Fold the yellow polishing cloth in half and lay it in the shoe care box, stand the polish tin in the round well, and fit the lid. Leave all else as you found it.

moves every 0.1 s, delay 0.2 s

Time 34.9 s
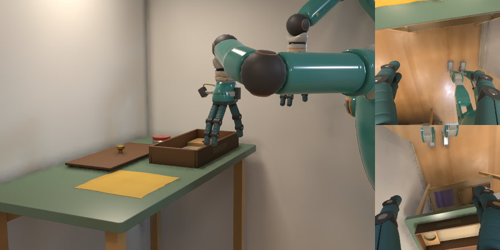C509 R588540637500600500440500420126t500425646i512574647m488574647e645445667 L525557570500600501560499580126t500575645i512426647m488426647e538512497

hold
B501501501
B505504502
B511509504
B516514507
B521518510
B525522511
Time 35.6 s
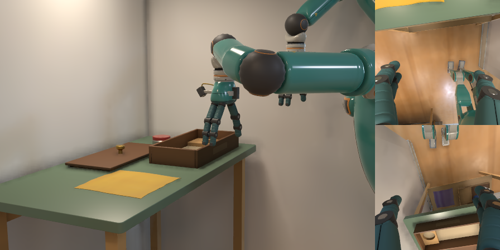C509 R586540636499600500440500420126t500425646i512574647m488574647e642445667 L523557569500600501559499581126t500575645i512426647m488426647e536512496

B529526513
B533529515
B537532516
B539534517
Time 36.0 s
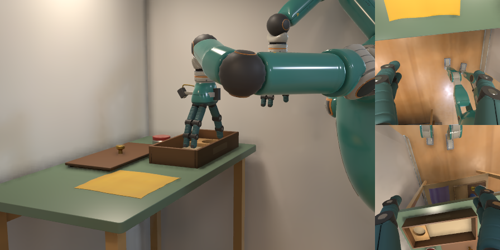C509 R569540633499600500443500418126t500425646i512574647m488574647e625445665 L509557564500600501556499583126t500575645i512426647m488426647e525512491

B541536518
B543537520
B544538520
B544539520
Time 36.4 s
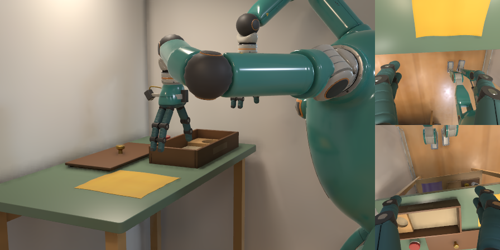C509 R544540626499600500447500415126t500425646i512574647m488574647e598445662 L488557554500600501552499585126t500575645i512426647m488426647e507512482

B543539519
B542538519
B541536519
B539534518
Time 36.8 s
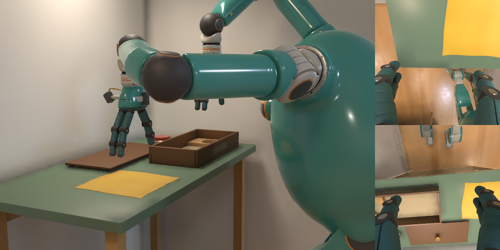C509 R515540617500600500453500412126t500425646i512574647m488574647e568445656 L464557542500600501547499588126t500575645i512426647m488426647e488512471

B537532516
B534529515
B530526513
B525522511
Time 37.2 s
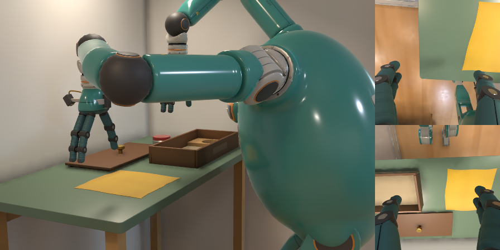C509 R491540607500600500457500410126t500425646i512574647m488574647e541445649 L443557529500600501542499591126t500575645i512426647m488426647e471512460

B520518509
B516514507
B511509505
B506505503
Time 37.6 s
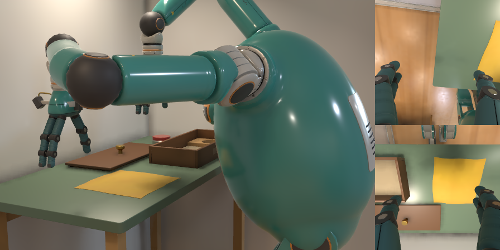C509 R474540600500600500461500408126t500425646i512574647m488574647e523445643 L429558520500600501539499592126t500575645i512426647m488426647e460512453

hold
hold
hold
hold
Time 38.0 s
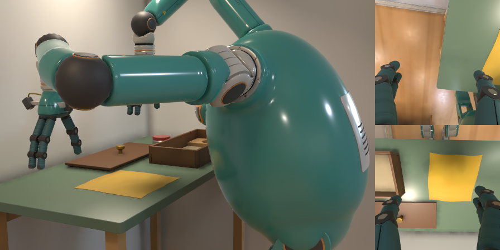C509 R470540598500600500462500408126t500425646i512574647m488574647e518445642 L426557518500600501538499593126t500575645i512426647m488426647e457512450

hold
hold
hold
R500502501500497500500t500504500i500496500m500496500 L502501504500497500500t500496500i500504500m500504500
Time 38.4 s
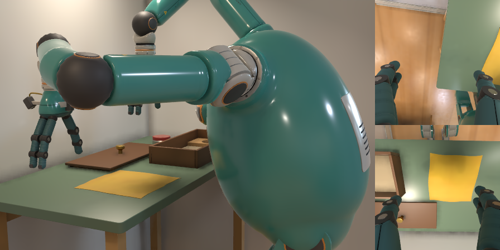C509 R470540598500600500462500408126t500425646i512574647m488574647e519445642 L426557518500600501538499593126t500575645i512426647m488426647e457512450

R500505501500493500500t500512500i500488500m500488500 L504502508500493500500t500488500i500512500m500512500
R500508502500489500500 L506503513500489500500t500488500i500512500m500512500
R499509503500485500500t500510499i500489499m500489499 L507503517500485500500t500490500i500511500m500511500
R499511504500483500500t500507499i500490499m500490499 L508504519500483500500t500493500i500511500m500511500
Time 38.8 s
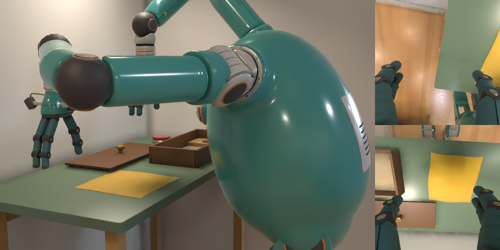C509 R470541598499600500464500407126t500427646i512571647m488571647e518446642 L427558519500600501535499594126t500573646i512428647m488428647e456513451

R500512504500482500500t500506500i500489500m500489500 L509504520500482500500t500494500i500511500m500511500
R500512503500482500500t500506500i500488500m500488500 L510505520500482500500t500494500i500511500m500511500
R499512503500482500500t500506500i500487500m500487500 L509504520500482500500t500494500i500511500m500511500e490502515
R499511504500482500500t500507500i500488500m500488500 L509505520500482500500t500493500i500511500m500511500e490497515
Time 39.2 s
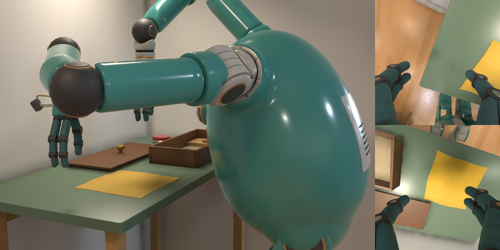C509 R470546600499600500490500401097t500441645i512555646m488555646e515449645 L431559527500600501510499600097t500559646i512445647m488445647e452517457

R500511504500482500500t500508500i500488500m500488500 L509504521500481500500t500492500i500511500m500511500e490500516
R500512504500482500500t500509500i500489500m500489500 L510505521500481500500t500492500i500512500m500512500
R499511503500482500500t500509500i500495500m500495500 L509504520500482500500t500491500i500505500m500505500
R499512503500482499500t500509500i500496500m500496500 L509505520500482500500t500491500i500505500m500505500e491501517
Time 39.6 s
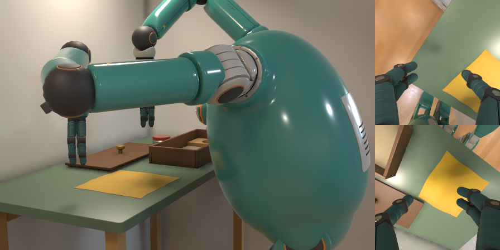C509 R470551601500600500517500401075t500449646i512541647m488541647e513454648 L435561536500600500482500598076t500551646i512458647m488458647e447518464

R499511503500482500500t500509500i500498500m500498500 L509504520500482500500t500491500i500503500m500503500e491495517
R499510503500482500500t500502500 L509504520500482500500t500491500e492498518
R500509503500482500500t500510499i500490499m500490499 L509505520500482500500t500494499i500507499m500507499
R500507502500482500500t500505500i500499500m500499500 L509504520500482500500i500501500m500501500
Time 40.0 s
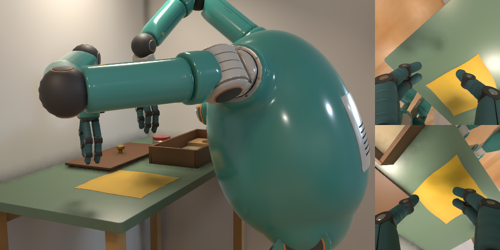C509 R469556603500600500543500410058t500459646i512534647m488534647e510458651 L438563545500600500456500590059t500541646i512465647m488465647e443518472

R500508502499482500500t500510499i500494499m500494499 L509505519500481500500t500494499i500505499m500505499
R499507502500482500500t500501500i500504500m500504500 L506503515501481501500t500499500i500498500m500498500
R500508502500482500500 L504503510500482500500
R500507501500482500500 L504502507500482500500
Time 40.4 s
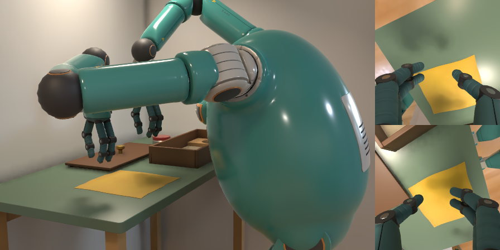C509 R469559604500600500566500425046t500467645i512530646m488530646e508462653 L442565554500600500433500575049t500534645i512469647m488469647e440521480

R500509502500483500500 L504503508500483500500e497496507
R499515503500486500500 L506507512500486500500e496493510
R500523504500489500500 L507512516500490500500e496500515
R499531504500494500500 L508522518500495500500e497511516
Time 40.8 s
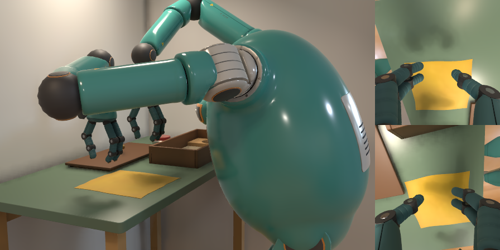C509 R469563604500600500583500445049t500467645i512533646m488533646e507465655 L444566558500600500416500554050t500534645i512467646m488467646e439521484

R499537504 L507531516
R500533503500500500500e488515496 L504530509
R500523501 L502522503501500500500
R500511500 L501512501
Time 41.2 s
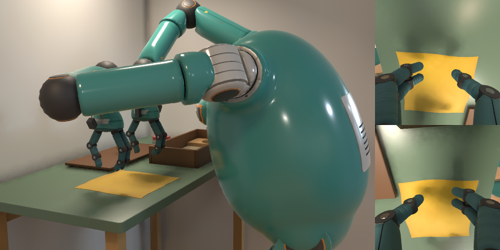C509 R469576606500600500589500454049t500467645i512533646m488533646e502473655 L447576565500600499411500546050t500534645i512467646m488467646e437524491

hold
R500500500
hold
R500501499 L500501499
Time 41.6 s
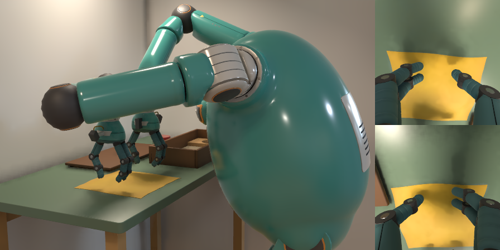C509 R469582606500600500589500454049t500467645i512533646m488533646e499475654 L448582566500600500411500546050t500534645i512467646m488467646e438528492

R500506498 L499506498500501500500
R500511497499501499500 L498512497500501499500
R500512497 L498513498499501499500
R500510498499501499500 L498511498499501499500
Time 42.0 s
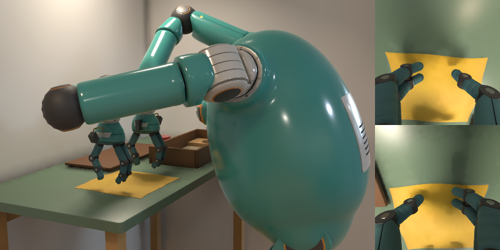C509 R469584606500600500589500454049t500467645i512533646m488533646e499476654 L448584566500600500412500547050t500534645i512467646m488467646e438528491

R501509499 L499509499
R501508499 L500508499
R500506500 L500507500
R500506500 L500507500
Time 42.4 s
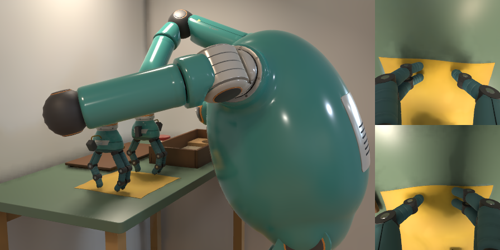C509 R469588605502600499588498453049t500467645i512533646m488533646e497480653 L447588565502600499412502547050t500534645i512467646m488467646e439531491

R500504500
R500503500500500500500t500499501
L500505500
hold
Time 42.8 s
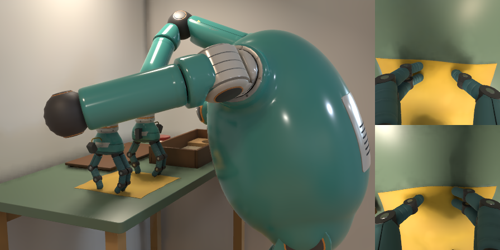C509 R469589605501600499588499452049t500467645i512533646m488533646e496481653 L447589565501600499412501547050t500534645i512467646m488467646e439531491

Rt500498501 Lt500501501
L500504500
Rt500501501i500497501m500497501 L500503500t500498501i500503501m500503501
Rt500506499i500496500m500496500 Lt500493499i500505500m500505500
Rt500513497i500490498m500490498 Lt500485497i500511498m500511498
Rt500523493i500482496m500484496 Lt500475492i500519495m500519495
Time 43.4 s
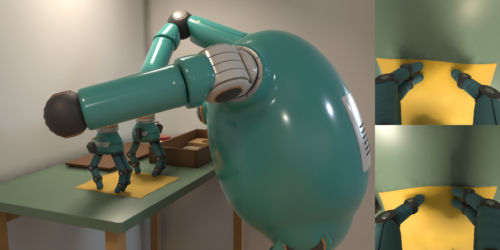C509 R469589605501600499588499452048t500467645i512533647m488532647e496480653 L447589565501600499412501547049t500533646i512467647m488467647e439532491

Rt500527491i500479495m500481495 Lt500475491i500522494m500522494
Rt500522492i500482495m500483495 Lt500481493i500522495m500518495
Rt500512497i500487497m500488498 Lt500491498i500513498m500511498
Rt500502502i500494500m500495500 Lt500499502i500505501m500504501
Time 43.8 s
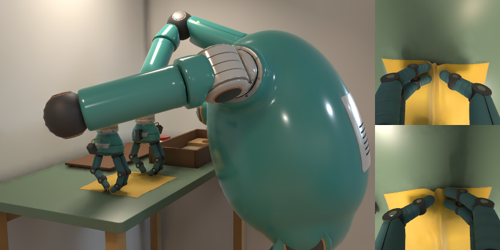C509 R469590605501600499588498452009t500490639i512517643m488516643e496481653 L447590565502600499412502547007t500509638i512484642m488485642e439532491

Rt500497504i500499502m500500502 Lt500502503i500502501m500501502
Rt500495504i500501502m500502502 Lt500504504i500500502m500499502
Rt500495504i500502502m500502502 L500500500500500499500
Rt500496503m500502502
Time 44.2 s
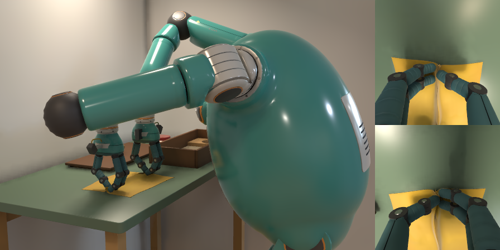C509 R469590605501600499588498452000t500495639i512510643m488509642e496481653 L447590565501600499412502547001t500507640i512489643m488490643e439532491

Rt500496503i500502502m500503502 L500501500t500502501i500499501m500499501
Rt500499501i500500501m500502502 Lt500501501m500500501
Rt500503499i500497499m500498500 Lt500497500i500502500m500503500
Rt500507497i500494498m500494499 Lt500493497i500506498m500507498
Rt500514493i500489495m500488495 Lt500485493i500512495m500513495
Rt500516492i500486495m500487495 Lt500483491i500514494m500514494
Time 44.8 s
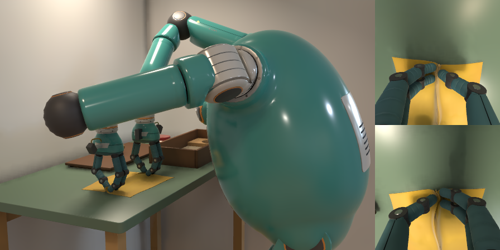C509 R469590605501600499588498452003t500491643i512511644m488511645e496481653 L447590565502600499412502547002t500509642i512490644m488490645e439532491

Rt500516491i500486494m500487494 Lt500482491i500515494m500514494
Rt500516491m500487494
Ri500486494m500486494 Lt500482490
Rt500516491 Li500516493m500515493
hold
R500500500t500517491 L500501500
R500495500 L500496500
R500488500m500486493 L500490500
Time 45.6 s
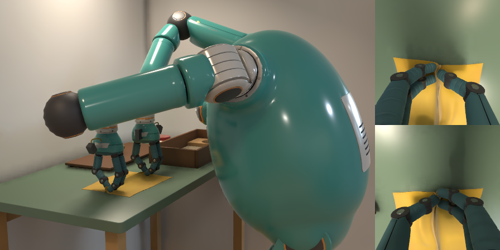C509 R469590605501600499588498452000t500495642i512507644m488507644e496481653 L447590565502600499412502547000t500507642i512490645m488492644e439532491

R500481500t500517490i500485493m500485493 L500483500t500483490
R500480500 L500480500m500515493
R500487500 L500487500
R500496500500500499500 L500496500
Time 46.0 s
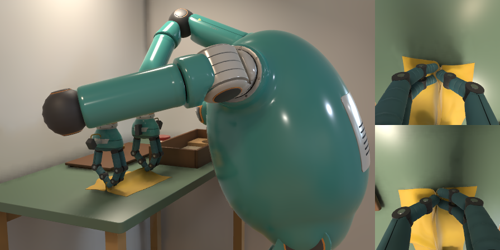C509 R469585605501600499588498452000t500495642i512508644m488507644e498478654 L447586565502600499412502547000t500506642i512493644m488493644e439530491

hold
hold
R500499501 L500499501
R501492504 L501491504
